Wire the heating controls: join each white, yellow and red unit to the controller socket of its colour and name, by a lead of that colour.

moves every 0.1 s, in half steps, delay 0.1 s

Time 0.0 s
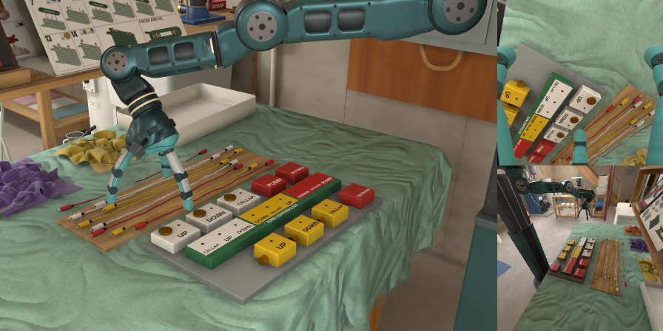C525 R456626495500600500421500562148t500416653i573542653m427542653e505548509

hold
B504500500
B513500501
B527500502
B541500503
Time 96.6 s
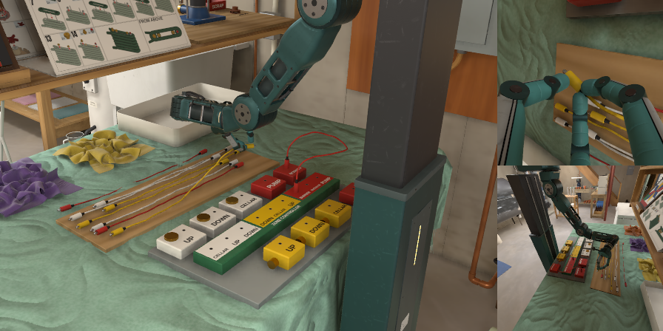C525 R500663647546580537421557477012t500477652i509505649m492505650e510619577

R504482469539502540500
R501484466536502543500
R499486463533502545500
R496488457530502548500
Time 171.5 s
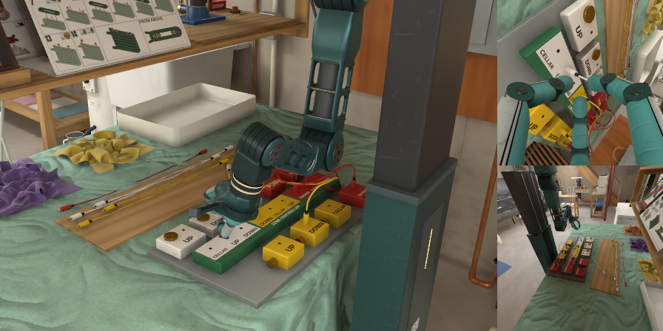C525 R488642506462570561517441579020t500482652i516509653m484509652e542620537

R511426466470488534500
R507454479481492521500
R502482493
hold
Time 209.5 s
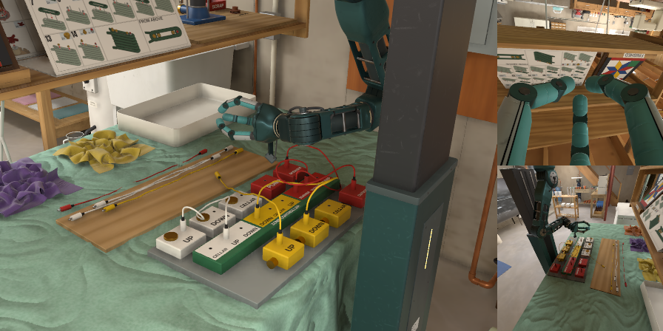C525 R488618579415504553448472419015t500484652i514508652m486508652e584604570

R498518540534530463500
R495524539531530458500
R495528542526530456500
R492534545523526451500
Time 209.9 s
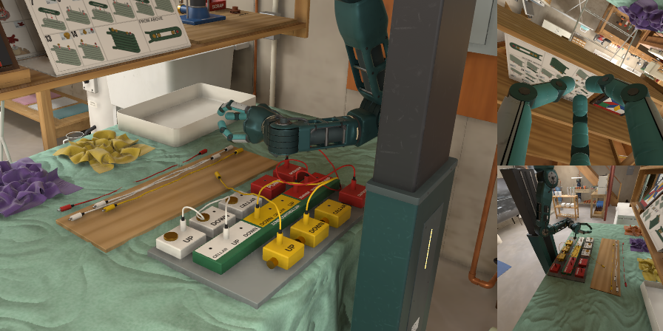C525 R487622587429513569431503428015t500484652i514508652m486508652e577609558

R489540547517520448500
R487548551515514445500
R488554553511506443500
R490560551507498441500
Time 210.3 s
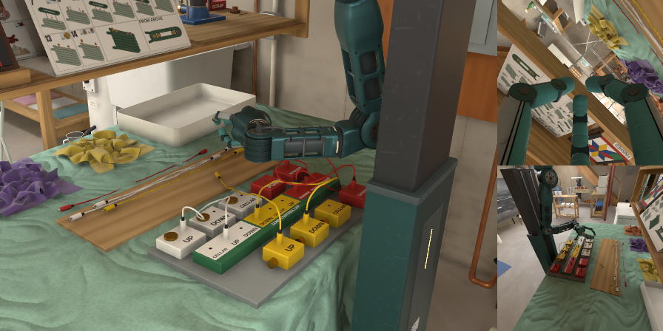C525 R485634599447532578434542438015t500484652i514508652m486508652e570613549

R493566552505494442500
R494570551502490442500
R497574548500486442500
R498576545498484443500
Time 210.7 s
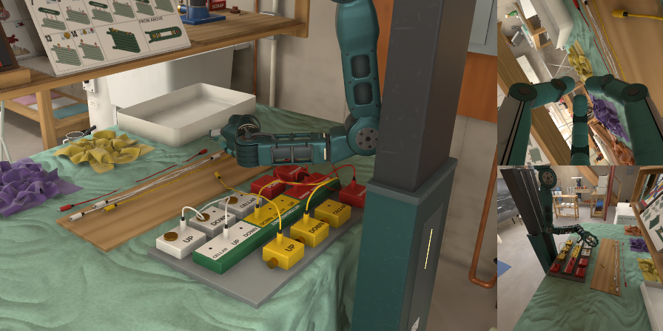C525 R485647608457549576458564435015t500484652i514508652m486508652e565614543

R499578544499482444500
R499578541499482444500
R500576538498480446500
R499570534498478446500
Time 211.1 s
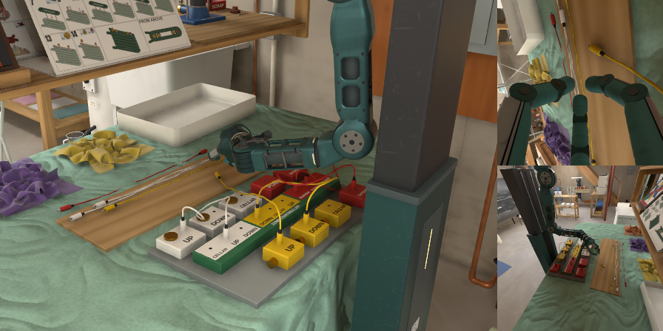C525 R485664617471564571495573432015t500484652i514508652m486508652e558615542

R498560527499478450500
R497536515500486467500
hold
hold
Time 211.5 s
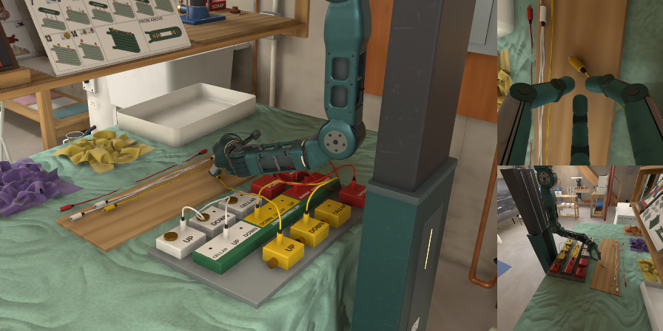C525 R485672621481571568520571432015t500484652i514508652m486508652e553616543

hold
hold
R496518521500498500500
R491534540500496500500
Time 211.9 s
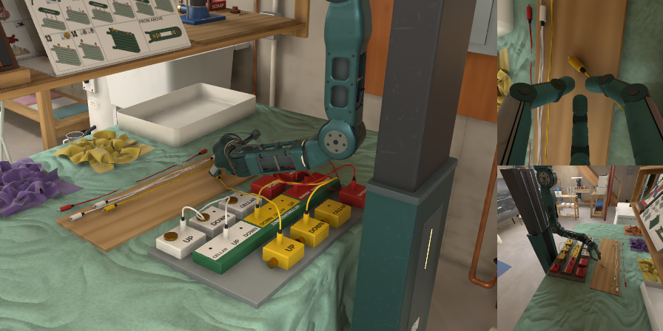C525 R485675624480571568520571432015t500484652i514508652m486508652e552616544

R488540546500496500500
R489536537500496500500
R490530526
R494524518
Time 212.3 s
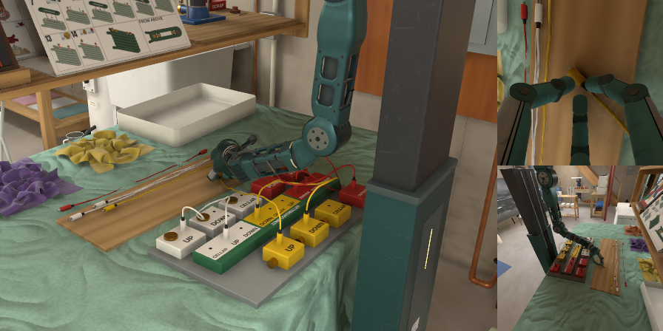C525 R482682631478571567522571433015t500484652i514508652m486508652e544616548

R496514508
hold
hold
Rt500492500i491495498m509495498
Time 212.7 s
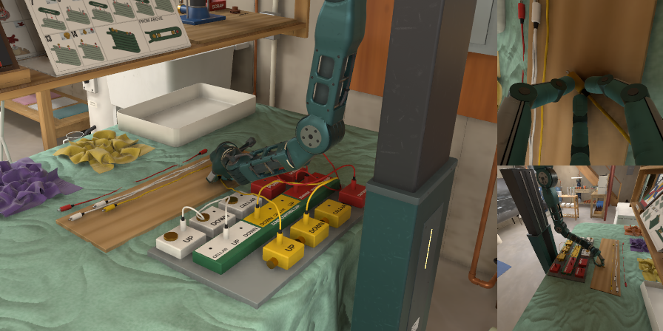C525 R482682631478570568521571433014t500484652i513508652m487508652e542616550

Ri482489488m518489488
Rt500494500
Ri487493490m513493490
Ri488494492m512494492
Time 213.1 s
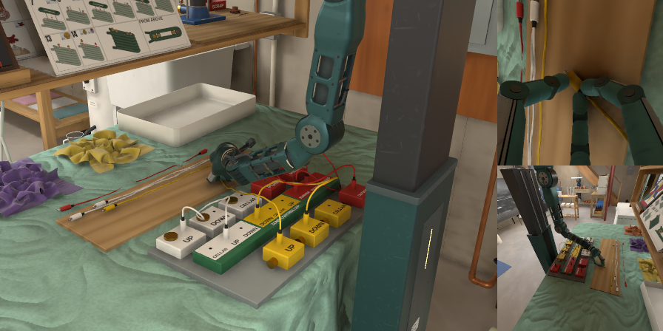C525 R482683631478571567522571433013t500477652i509505650m491505650e542616550

Ri488494492m512494492
Ri488494493
hold
hold
R504476499497506500500
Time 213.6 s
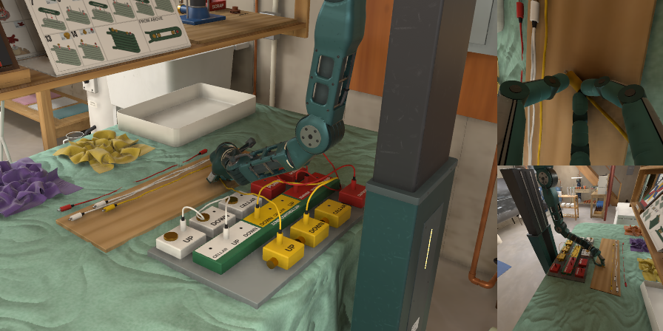C525 R482683631478571567522571433013t500477652i509505650m491505650e542616550

R509450498496516501500
R517434492492530499500
R526432487488540497500
R535444480483546498500
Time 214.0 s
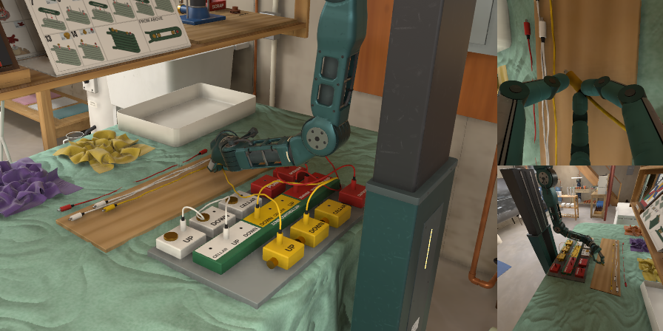C525 R486671630491575566508567426013t500477652i509505650m491505650e545616547

R539458479483548498500
R529478485488532497500
hold
hold
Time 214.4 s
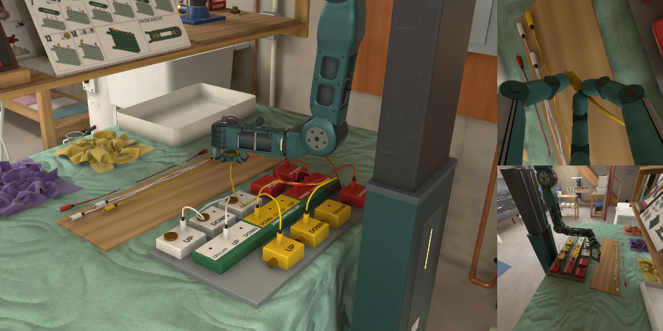C525 R492666627506580560492560420013t500477652i509505650m491505650e544616548

hold
R517472486492510519500
R535446470483518536500
R552430456475524543500
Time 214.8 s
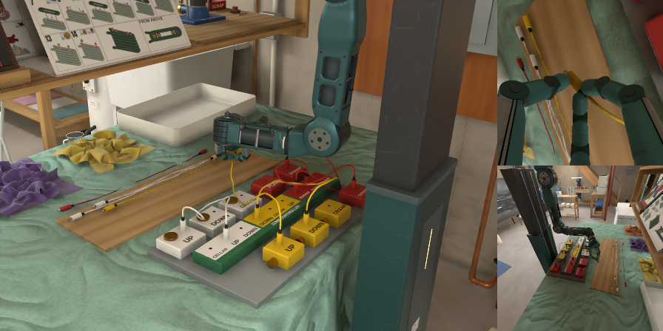C525 R496659622497585553476551417013t500477652i509505650m491505650e549616545

R560430453471524541500
R561428454470524539500
R559430458469524538500
R557440460465524533500
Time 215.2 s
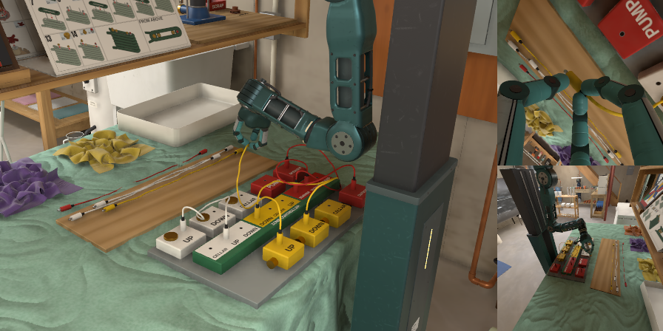C525 R507646613482591537453525415013t500477652i509505650m491505650e559614537

R556454458461524531500
R557478453457524526500
R556502448456522522500
R553526445454520519500
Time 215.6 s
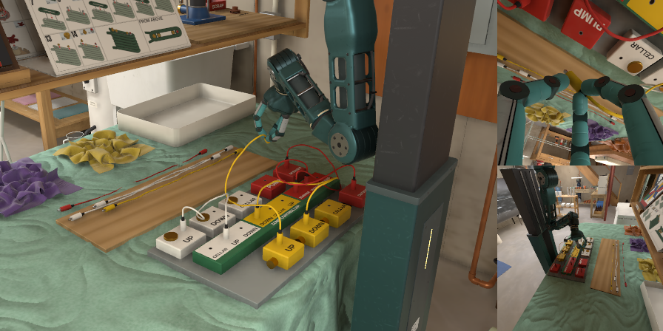C525 R518641603467593514437490423013t500477652i509505650m491505650e557614530

R548544444451520518500
R541556449451522518500
R536562456454524519500
R530562464455524520500
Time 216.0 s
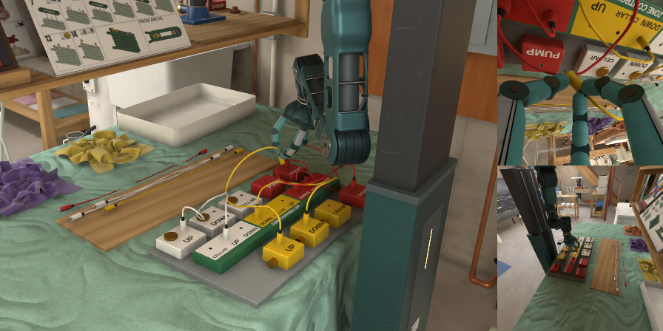C525 R527651591454588489431457442013t500477652i509505650m491505650e550613525

R525560473457524524500
R517556486460524527500
R509552493463522527500
R499534493478512517500
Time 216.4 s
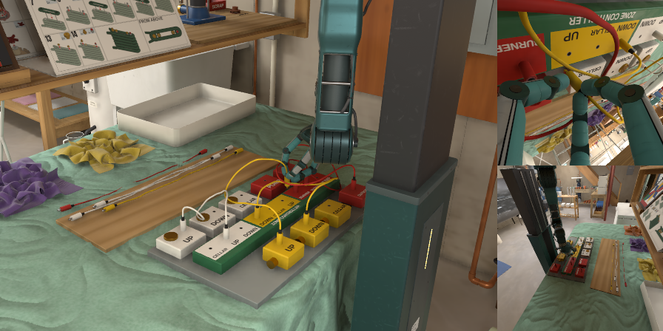C525 R530663587435572474435430471013t500477652i509505650m491505650e544615532

R493516488492504506500
R489504483
R488500482
R490500487
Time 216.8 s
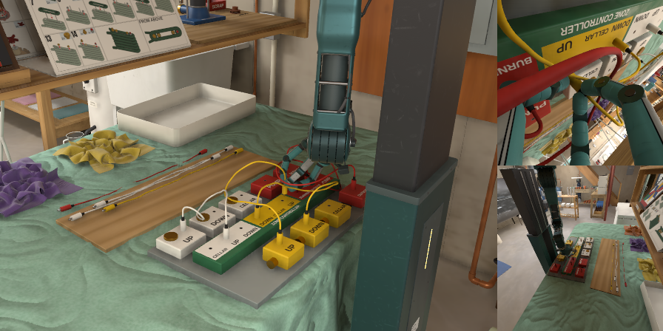C525 R528665584432569473436427475013t500477652i509505650m491505650e544614530

hold
hold
hold
hold
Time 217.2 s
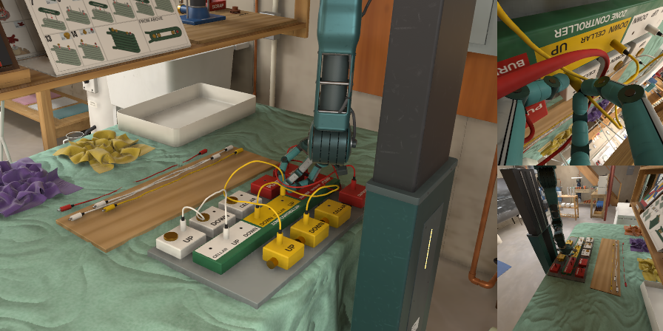C525 R527665583433569473436427474013t500477652i509505650m491505650e544614529

hold
R506502501502500509500
R511504501504500515500
R508506501504500512500
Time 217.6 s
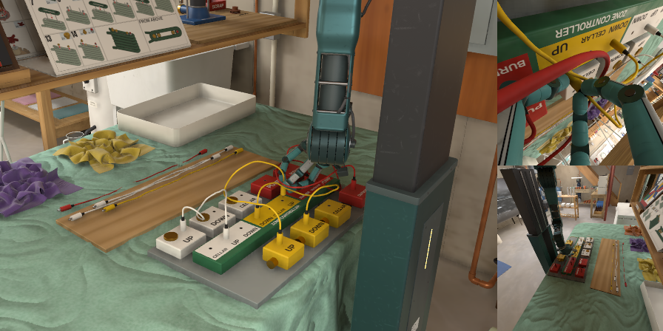C525 R528665583429565474440424474013t500477652i509505650m491505650e543614530

R501508502
R493510501
R490512500
R492512499
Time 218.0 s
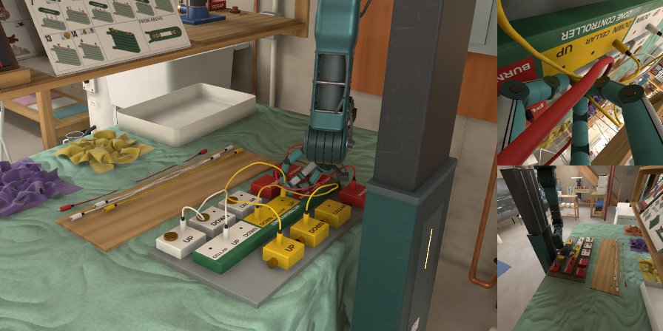C525 R527667584428564475442424472013t500477652i509505650m491505650e543614529

R497512500
R500514500
R497520500
R496526498
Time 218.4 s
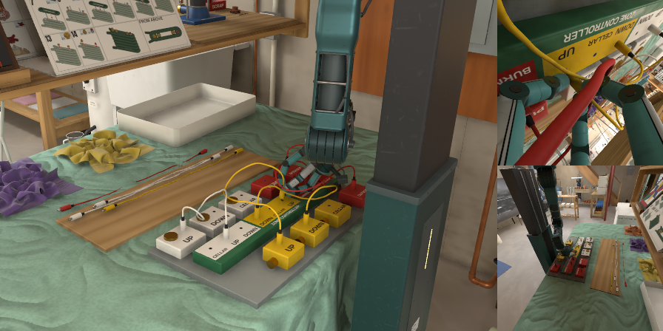C525 R527668583427564475442423472013t500477652i509505649m491505649e543614530

R494530499
hold
R494500502499500498500
hold
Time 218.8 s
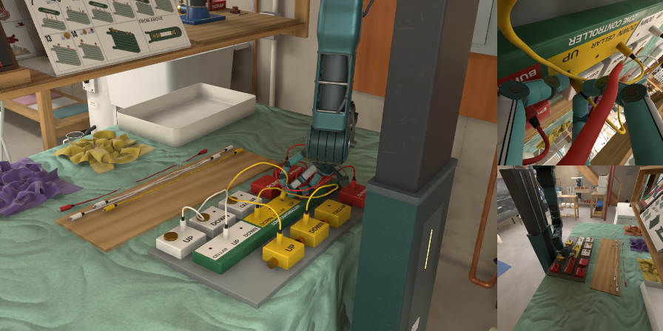C525 R528668584427563475443423472013t500477652i509505649m491505649e543614530

hold
hold
hold
R500504500
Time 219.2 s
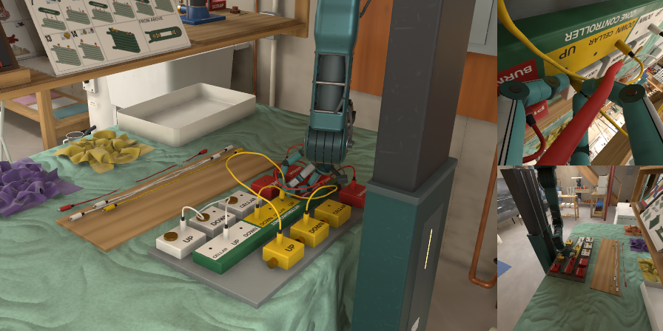C525 R527668584427563474443423472013t500477652i509505649m491505649e543614530

R498502501
R498500501
hold
R500500500
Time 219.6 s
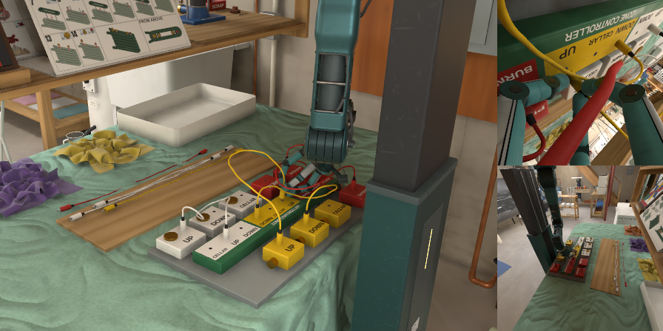C525 R527668584427564474442423472013t500477652i509505650m491505649e543614530

hold
R500500500
hold
hold
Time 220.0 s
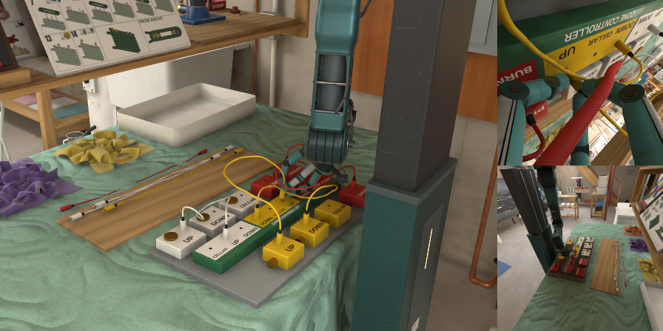C525 R527668584427564474442423472013t500477652i509505650m491505649e543614530

hold
hold
hold
hold
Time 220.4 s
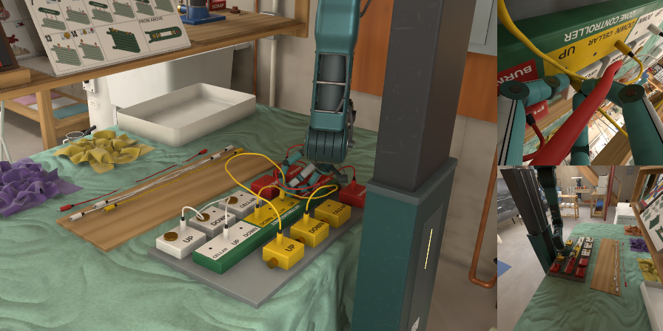C525 R527668584427564474442423472013t500477652i509505650m491505649e543614530

hold
R500496500
R500492500
R500492500
hold
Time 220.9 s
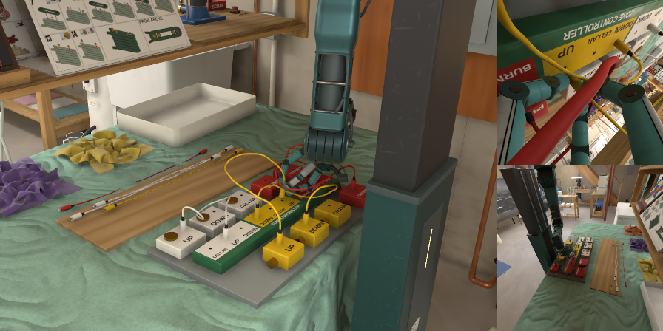C525 R527667584427564474442423472013t500477652i509505650m491505649e543614530

hold
hold
hold
hold
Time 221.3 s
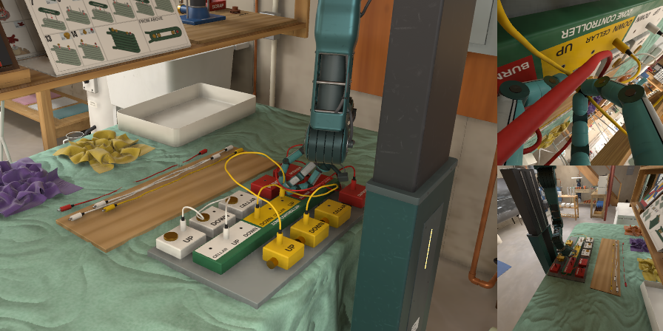C525 R527667584427564474442423472013t500477652i509505650m491505649e543614530

R502504499
R503506498
R503506498
R502506499
R500508500
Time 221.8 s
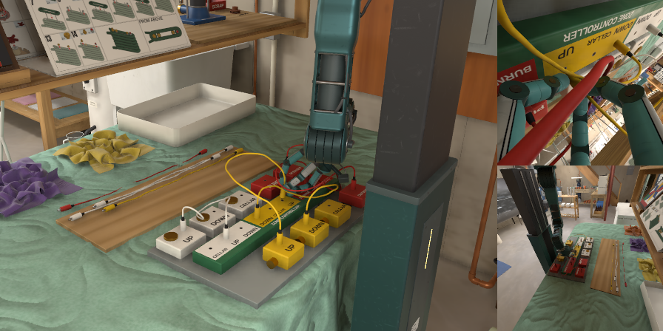C525 R528668583427564474442423472013t500477652i509505650m491505649e542614530

R500508500
R500508500
R498508501
hold
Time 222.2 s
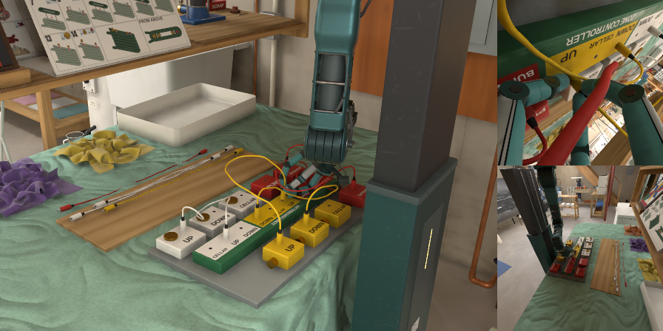C525 R528669583427563474443423472013t500477652i509505650m491505649e542614530

hold
hold
R497510500
R496516498
